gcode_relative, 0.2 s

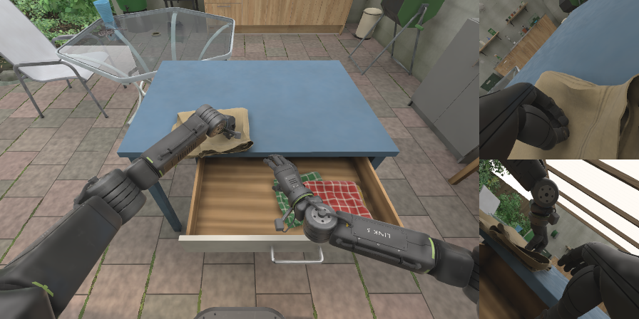R 496 -94 833, 66 27 -71, 66 26 71, 74, tips 13 -4 105, 18 83 105, 3 83 105, -10 83 102, -23 82 89. L 687 35 809, 13 -4 -99, -95 29 -14, 1, tips 11 -34 103, 17 -47 105, 3 -47 105, -11 -45 103, -24 -46 92. Base. Head 0 50. Camera 130 0 1338, 64 0 -77, 0 -100 0

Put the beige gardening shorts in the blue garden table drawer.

T1 G91 G1 X0.0 Y0.0 Z0.0 A0.0 B0.0 C0.0 S74.2
T2 G91 G1 X-4.4 Y-12.2 Z-0.1 A0.2 B0.1 C-2.2 S0.0
T2 M100 (thumb) 0.0 1.6 0.3
